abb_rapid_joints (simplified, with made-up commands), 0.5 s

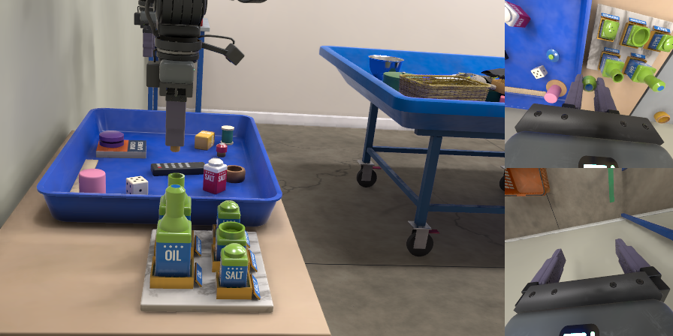R joints -1 -1 39 93 -15 -92 -24, 350 -469 167, 0 0 -100, 0 100 0, 94. L joints -32 57 8 100 -66 -32 82, 239 496 180, 0 0 -100, 0 100 0, 25. Torso joints 713. Base. Camera 220 1375 441, -12 -94 -33, -99 10 8
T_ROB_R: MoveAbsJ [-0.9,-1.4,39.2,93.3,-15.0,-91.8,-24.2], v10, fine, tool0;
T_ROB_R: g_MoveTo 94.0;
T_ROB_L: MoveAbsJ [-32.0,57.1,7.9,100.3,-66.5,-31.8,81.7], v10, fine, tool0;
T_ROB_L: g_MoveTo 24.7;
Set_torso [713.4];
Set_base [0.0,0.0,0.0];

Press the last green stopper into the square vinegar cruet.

T_ROB_R: MoveAbsJ [-0.9,-1.3,39.1,93.2,-15.0,-91.7,-24.2], v10, fine, tool0;
T_ROB_L: MoveAbsJ [-33.5,58.7,11.4,90.5,-63.8,-25.9,72.1], v150, fine, tool0;
T_ROB_L: g_MoveTo 0.1;
Set_base [0.1,0.0,0.0];
